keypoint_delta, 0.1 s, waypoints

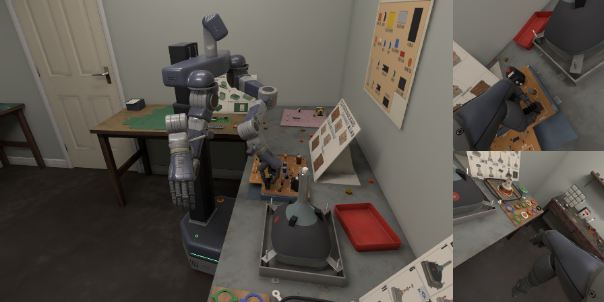R -149 524 716, 0 100 0, 14 0 -99, 96, tips 15 -12 123, 21 106 124, 4 106 125, -13 107 122, -28 104 102. L 140 632 939, -14 99 6, -96 -15 22, 6, tips 16 -32 123, 16 -61 125, 7 -45 63, -11 -43 56, -22 -42 51. Base. Camera 1443, -3 46 89, 100 6 0

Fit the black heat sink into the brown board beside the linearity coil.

R500500500 L499500500508501498496499501t502484495i503517494m500500500r501501500l500500500 B500499500
